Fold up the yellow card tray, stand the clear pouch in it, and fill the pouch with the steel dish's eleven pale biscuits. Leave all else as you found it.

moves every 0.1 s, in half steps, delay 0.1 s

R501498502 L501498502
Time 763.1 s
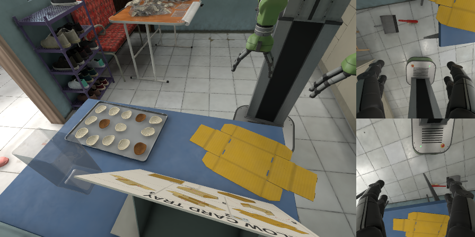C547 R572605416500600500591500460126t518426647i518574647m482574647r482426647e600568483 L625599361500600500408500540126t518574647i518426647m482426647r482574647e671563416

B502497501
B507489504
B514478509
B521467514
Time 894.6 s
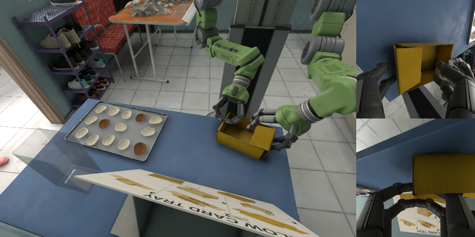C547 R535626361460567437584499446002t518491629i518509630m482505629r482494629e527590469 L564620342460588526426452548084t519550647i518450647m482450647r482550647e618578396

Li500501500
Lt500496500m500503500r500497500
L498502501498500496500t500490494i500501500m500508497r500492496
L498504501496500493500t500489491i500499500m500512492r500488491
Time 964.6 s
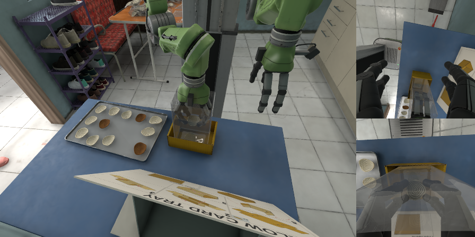C547 R506611353500600500596500473028t519479646i518523646m482523647r482477646e480562425 L557585353500600500490500401120t519568646i518432647m482432647r482568646e568547426

hold
hold
hold
hold
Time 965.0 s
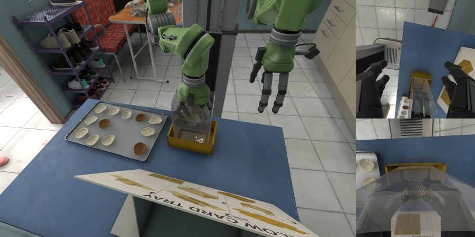C547 R506611353500600500596500473028t519479646i518523646m482523647r482477646e480562425 L557585353500600500490500401120t519568646i518432647m482432647r482568646e568547426

hold
hold
hold
hold
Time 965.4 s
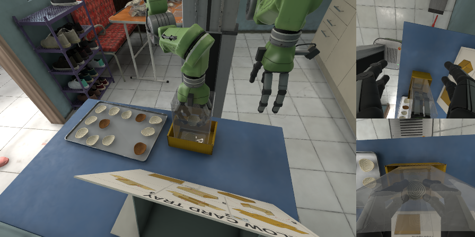C547 R506611353500600500596500473028t519479646i518523646m482523647r482477646e480562425 L557585353500600500490500401120t519568646i518432647m482432647r482568646e568547426

hold
hold
hold
hold
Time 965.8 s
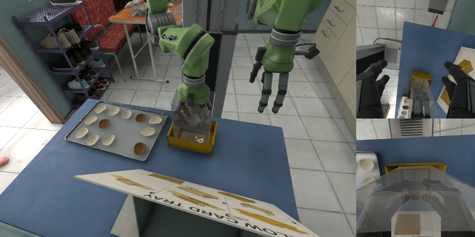C547 R506611353500600500596500473028t519479646i518523646m482523647r482477646e480562425 L557585353500600500490500401120t519568646i518432647m482432647r482568646e568547426

hold
hold
hold
hold
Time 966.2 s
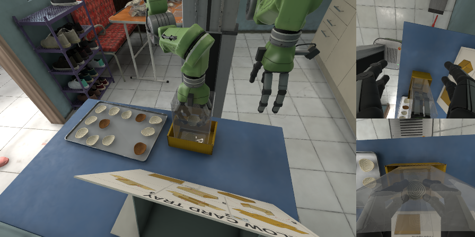C547 R506611353500600500596500473028t519479646i518523646m482523647r482477646e480562425 L557585353500600500490500401120t519568646i518432647m482432647r482568646e568547426

hold
hold
hold
Rt500501499m500497499
Rt500497500i500502500m500502500r500498500
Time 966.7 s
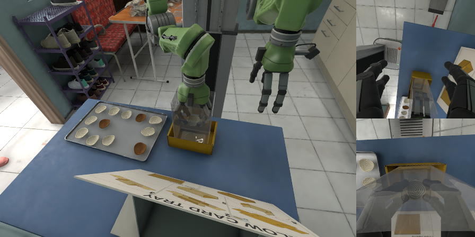C547 R506611353500600500596500473028t519479646i518523646m482523647r482477646e480562425 L557585353500600500490500401120t519568646i518432647m482432647r482568646e568547426

Rt500491500i500507500m500507500r500493500
Rt500490500i500509500m500509500r500491500
hold
hold
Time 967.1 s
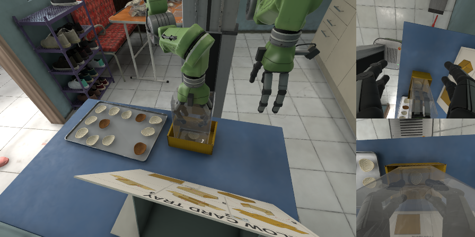C547 R506611353500600500596500473044t519470646i518529646m482530647r482470647e480562425 L557585353500600500490500401120t519568646i518432647m482432647r482568646e568547426

Ri500502500
hold
hold
hold
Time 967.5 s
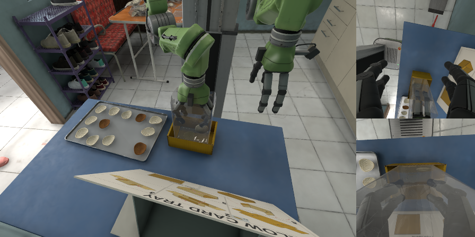C547 R506611353500600500596500473048t519468646i518532646m482532647r482468647e480562425 L557585353500600500490500401120t519568646i518432647m482432647r482568646e568547426

hold
hold
hold
hold
hold
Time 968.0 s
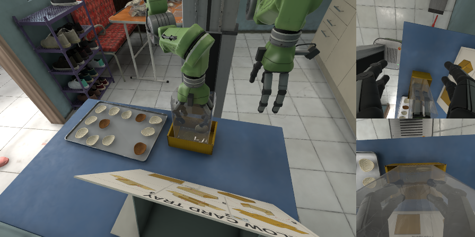C547 R506611353500600500596500473048t519468646i518532646m482532647r482468647e480562425 L557585353500600500490500401120t519568646i518432647m482432647r482568646e568547426

hold
Rt500501500i500499500m500498500r500502500
Rt500507500i500493500m500493500r500507500
R499496503t500505500i500496500m500496500r500504500
R499494503t500511498i500483496m500483496r500517496
R500490500t500522492i500468487m500468487r500532487
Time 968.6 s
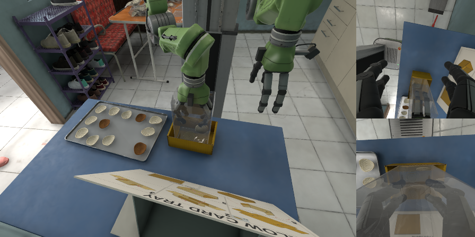C547 R506610353500600500596500473039t519473646i518528646m482528647r482473647e480562425 L557585353500600500490500401120t519568646i518432647m482432647r482568646e568547426

R500476500t500529488i500460480m500459480r500540480
R499436503t500521491i500472486m500472486r500528486
R499398503t500487507i500519510m500516508r500484508
R499404503t500487506
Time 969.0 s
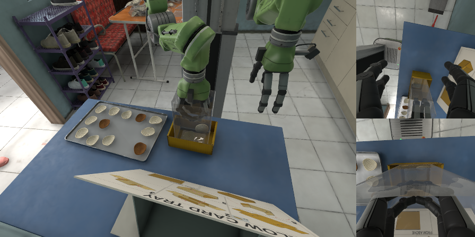C547 R506604353500600500596500473000t519492641i518502637m482505639r482495639e480560424 L557585353500600500490500401120t519568646i518432647m482432647r482568646e568547426

R499450503
hold
R500500500
hold
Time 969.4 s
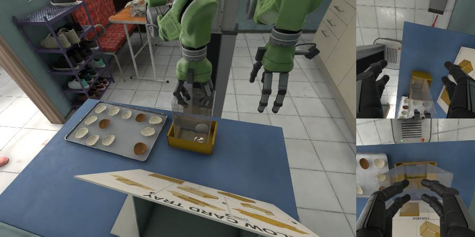C547 R506592354500600500596500473025t519479646i518520647m482520647r482480647e481555422 L557585354500600500490500401120t519568646i518432647m482432647r482568646e568547426

Rr500499500
R499498503
R499470503
R496434505
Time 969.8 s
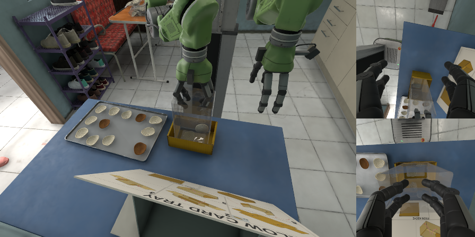C547 R506592353500600500596500473026t519479647i518521647m482521647r482479647e481555422 L557585353500600500490500401120t519568646i518432647m482432647r482568646e568547426

R468426517
R430444535500502500500
R401470548
R388488554
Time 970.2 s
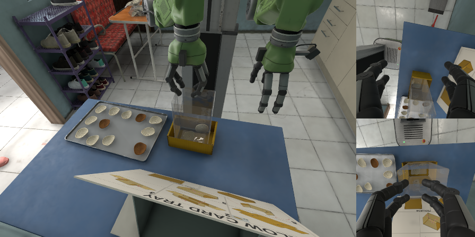C547 R499579356500600499596499473026t519479647i518521647m482521647r482479647e478545426 L557585353500600500490500401120t519568646i518432647m482432647r482568646e568547426

R387508555501502502500
R387524552
R395546549503502501500
R403568547504504503500
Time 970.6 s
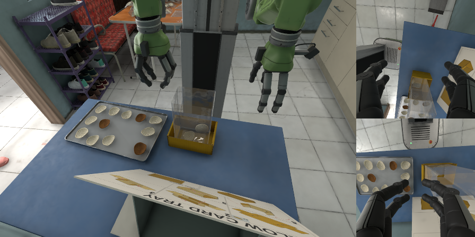C547 R476579367501600499596499472026t519479647i518521647m482521647r482479647e472545439 L557585354500600500490500401120t519568646i518432647m482432647r482568646e568547426

R411584545
R416590542499502503500
R439566530
R472532515
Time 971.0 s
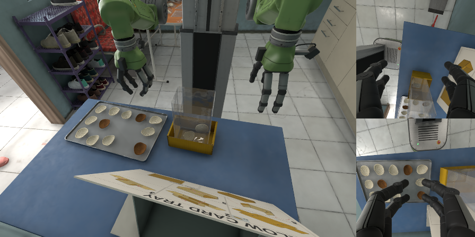C547 R457595376501600500595499470026t519479647i518521647m482521647r482479647e472554448 L557585353500600500490500401120t519568646i518432647m482432647r482568646e568547426

hold
hold
hold
hold
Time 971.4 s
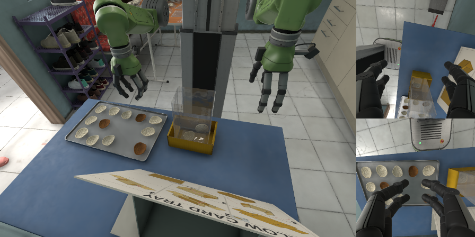C547 R453599378500600500595500470026t519479647i518521647m482521647r482479647e473556450 L557585353500600500490500401120t519568646i518432647m482432647r482568646e568547426

hold
R501500502
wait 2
R468536517500502500500t500499500i500501500m500501500r500499500
R434576533t500493500i500507500m500507500r500494500
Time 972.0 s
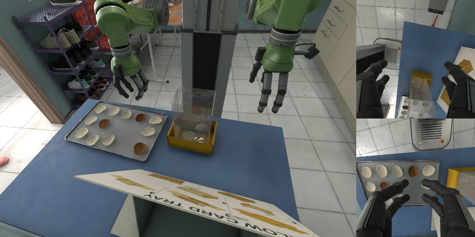C547 R453600378500600500595500470026t519479647i518521647m482521647r482479647e473556450 L557585353500600500490500401120t519568646i518432647m482432647r482568646e568547426

R419596540500502500500t500489500i500511500m500511500r500490500
R427596536500502500500m500509500r500491500
R448592525
R472580515t500499500
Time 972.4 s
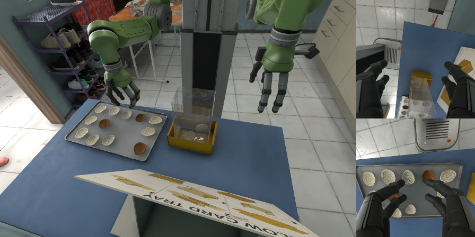C547 R439617384501600500595499469045t519469647i518530647m482530647r482470647e475561452 L557585353500600500490500401120t519568646i518432647m482432647r482568646e568547426

R489552506
R499526503
R501510502
hold
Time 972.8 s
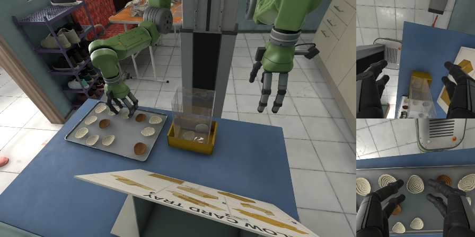C547 R435629386501600500595499468048t519468647i518532647m482532647r482468647e475563452 L557585353500600500490500401120t519568646i518432647m482432647r482568646e568547426

hold
hold
R500518504t500505500i500494500m500494500r500505500
R501532506
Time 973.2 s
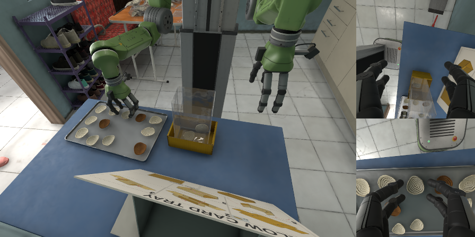C547 R435630386500600500595500468048t519468647i518532647m482532647r482468647e475564452 L557585353500600500490500401120t519568646i518432647m482432647r482568646e568547426

R501526506t500505500i500494500r500505500
Rt500505500i500494500m500494500r500505500
Rt500505500i500494500m500495500r500505500
Rt500505500i500494500m500494500r500505500
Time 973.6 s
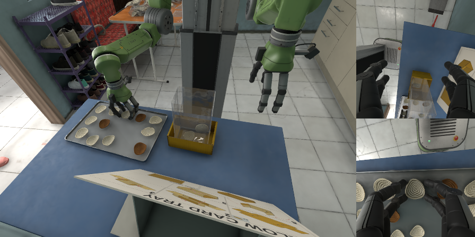C547 R435634387500600500595500468034t519475647i518525647m482525647r482475647e475564452 L557585353500600500490500401120t519568646i518432647m482432647r482568646e568547426

Rt500505500i500494500m500499500r500505500
Rt500499500i500497500r500501500
Rt500502499i500496499m500495499r500504499
R501500502m500494498
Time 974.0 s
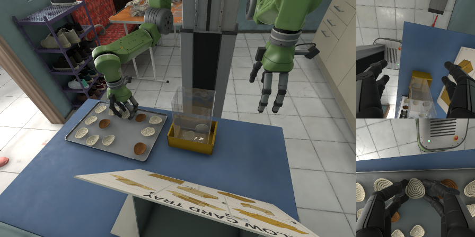C547 R435634387500600500595500468029t519477647i518522647m482524647r482477647e475564452 L557585354500600500490500401120t519568646i518432647m482432647r482568646e568547426

R501488502
R503468501
R512434496m500496499
R527406490i500497499
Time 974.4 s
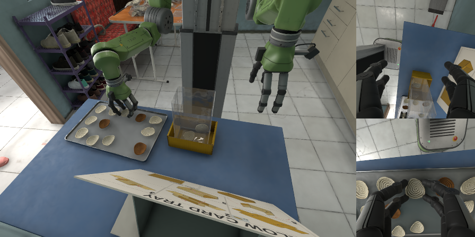C547 R435630386500600500595500468028t519477647i518521647m482523647r482477647e475564452 L557585353500600500490500401120t519568646i518432647m482432647r482568646e568547426

R550396478
R570396470500498500500
R581400464
R584402462501496497500
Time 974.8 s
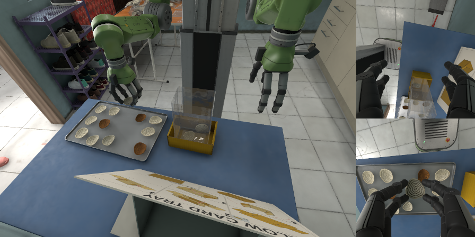C547 R447608382499600499595501469028t519477647i518521647m482523647r482477647e474560453 L557585354500600500490500401120t519568646i518432647m482432647r482568646e568547426

R586402462
R586404462501498497500
R590410460502498499500
R595420457
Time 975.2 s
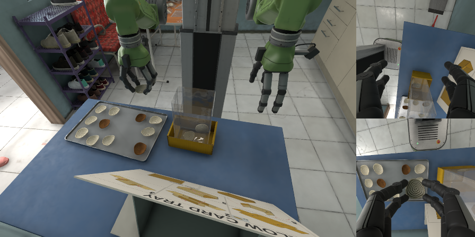C547 R464588373499600499596501471028t519477647i518521647m482523647r482477647e472553447 L557585353500600500490500401120t519568646i518432647m482432647r482568646e568547426

R598442458501498497500
R598466459
R599484457499496498500
R601494456
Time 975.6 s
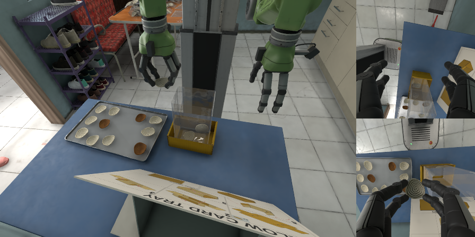C547 R482578365499600500596501472028t519477647i518521647m482523647r482477647e473544436 L557585353500600500490500401120t519568646i518432647m482432647r482568646e568547426

R599506457
R592518460
R563552474
R530586489
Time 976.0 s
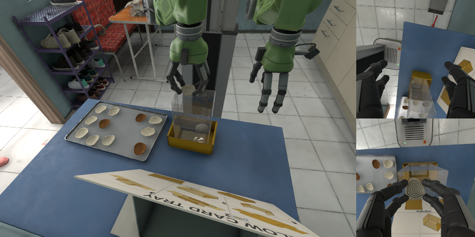C547 R504581355499600500596501473028t519477647i518521647m482523647r482477647e480544424 L557585353500600500490500401120t519568646i518432647m482432647r482568646e568547426

R509606500
R501606502
R497596504
R499578503
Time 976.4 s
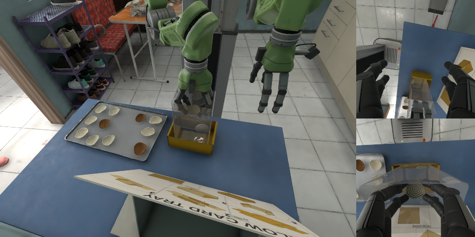C547 R507600354499600501596501473028t519477647i518521647m482523647r482477647e481558423 L557585353500600500490500401120t519568646i518432647m482432647r482568646e568547426

R499546503
hold
R498502501
R498500501499498498500
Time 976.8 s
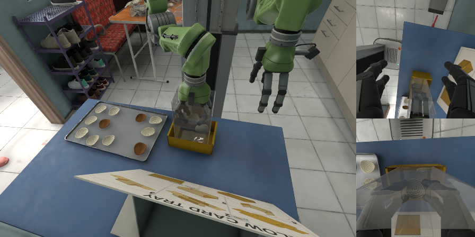C547 R506610354500600500596501473028t519477647i518521647m482523647r482477647e480562425 L557585353500600500490500401120t519568646i518432647m482432647r482568646e568547426

hold
hold
hold
hold
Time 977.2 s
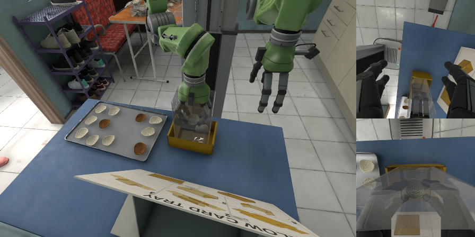C547 R506611354500600500597500474028t519477647i518521647m482523647r482477647e480562426 L557585353500600500490500401120t519568646i518432647m482432647r482568646e568547426

hold
hold
hold
hold
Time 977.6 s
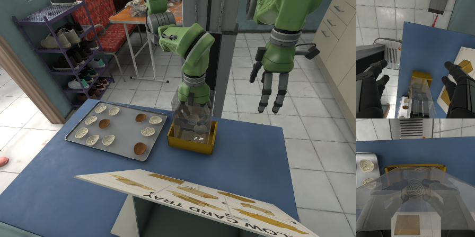C547 R506611354500600500597500474028t519477647i518521647m482523647r482477647e480562426 L557585353500600500490500401120t519568646i518432647m482432647r482568646e568547426

hold
hold
hold
hold
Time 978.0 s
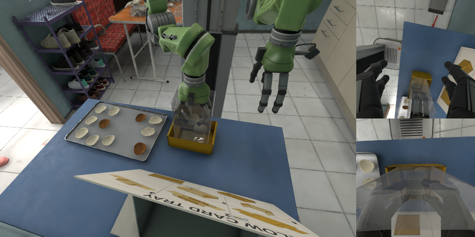C547 R506611354500600500597500474028t519477647i518521647m482523647r482477647e480562426 L557585353500600500490500401120t519568646i518432647m482432647r482568646e568547426

hold
hold
hold
hold
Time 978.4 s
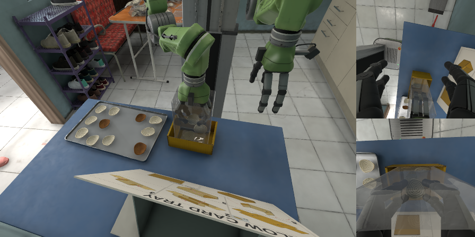C547 R506611354500600500597500474028t519477647i518521647m482523647r482477647e480562426 L557585353500600500490500401120t519568646i518432647m482432647r482568646e568547426

hold
hold
hold
hold
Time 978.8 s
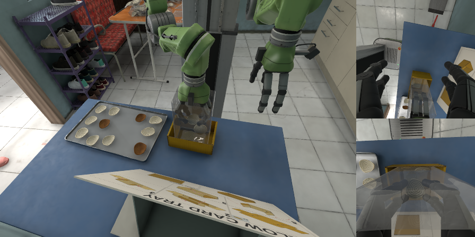C547 R506611354500600500597500474028t519477647i518521647m482523647r482477647e480562426 L557585353500600500490500401120t519568646i518432647m482432647r482568646e568547426

hold
hold
hold
hold
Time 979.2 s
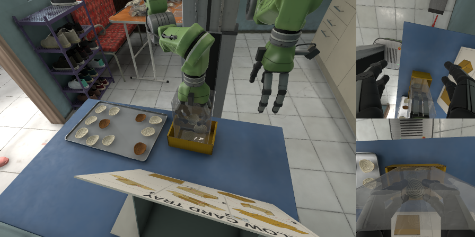C547 R506611354500600500597500474028t519477647i518521647m482523647r482477647e480562426 L557585353500600500490500401120t519568646i518432647m482432647r482568646e568547426

hold
hold
hold
hold
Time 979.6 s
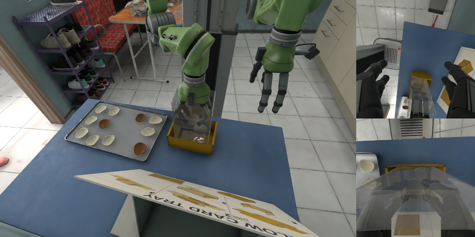C547 R506611354500600500597500474028t519477647i518521647m482523647r482477647e480562426 L557585353500600500490500401120t519568646i518432647m482432647r482568646e568547426

hold
hold
hold
hold
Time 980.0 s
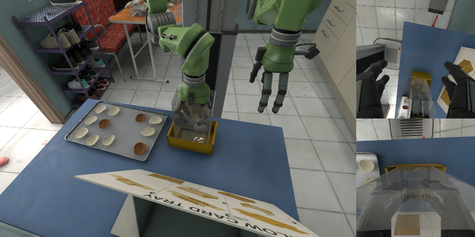C547 R506611354500600500597500474028t519477647i518521647m482523647r482477647e480562426 L557585353500600500490500401120t519568646i518432647m482432647r482568646e568547426

hold
hold
hold
hold
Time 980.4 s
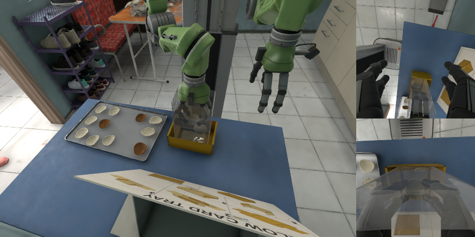C547 R506611354500600500597500474028t519477647i518521647m482523647r482477647e480562426 L557585353500600500490500401120t519568646i518432647m482432647r482568646e568547426

hold
hold
hold
hold
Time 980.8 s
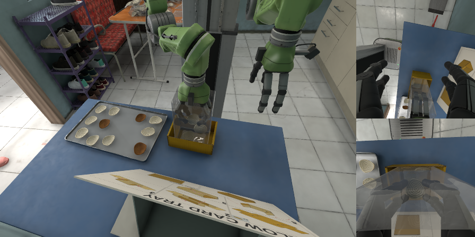C547 R506611354500600500597500474028t519477647i518521647m482523647r482477647e480562426 L557585353500600500490500401120t519568646i518432647m482432647r482568646e568547426

hold
hold
hold
hold
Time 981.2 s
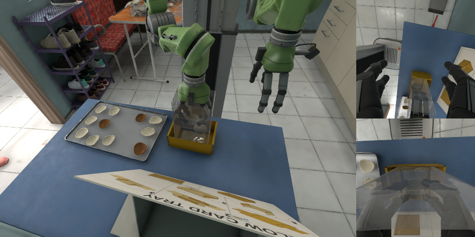C547 R506611354500600500597500474028t519477647i518521647m482523647r482477647e480562426 L557585353500600500490500401120t519568646i518432647m482432647r482568646e568547426

hold
hold
hold
hold
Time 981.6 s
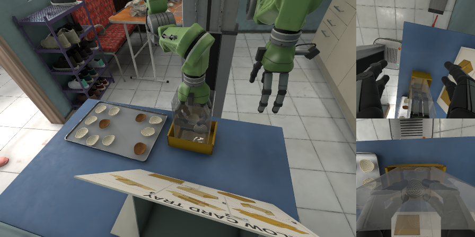C547 R506611354500600500597500474028t519477647i518521647m482523647r482477647e480562426 L557585353500600500490500401120t519568646i518432647m482432647r482568646e568547426

hold
hold
hold
hold
hold
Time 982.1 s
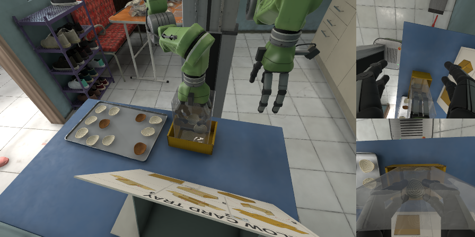C547 R506611354500600500597500474028t519477647i518521647m482523647r482477647e480562426 L557585353500600500490500401120t519568646i518432647m482432647r482568646e568547426

hold
hold
hold
hold
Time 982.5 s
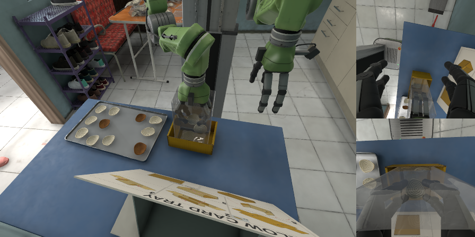C547 R506611354500600500597500474028t519477647i518521647m482523647r482477647e480562426 L557585353500600500490500401120t519568646i518432647m482432647r482568646e568547426

hold
hold
hold
hold
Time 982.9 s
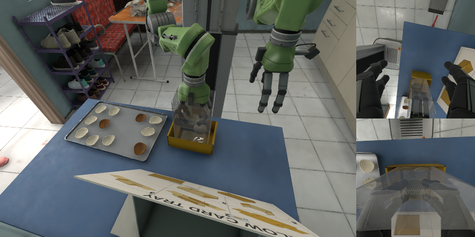C547 R506611354500600500597500474028t519477647i518521647m482523647r482477647e480562426 L557585353500600500490500401120t519568646i518432647m482432647r482568646e568547426

hold
hold
hold
hold
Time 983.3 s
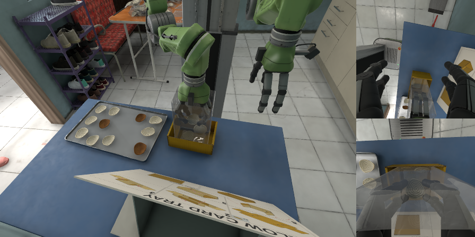C547 R506611354500600500597500474028t519477647i518521647m482523647r482477647e480562426 L557585353500600500490500401120t519568646i518432647m482432647r482568646e568547426

hold
hold
hold
hold
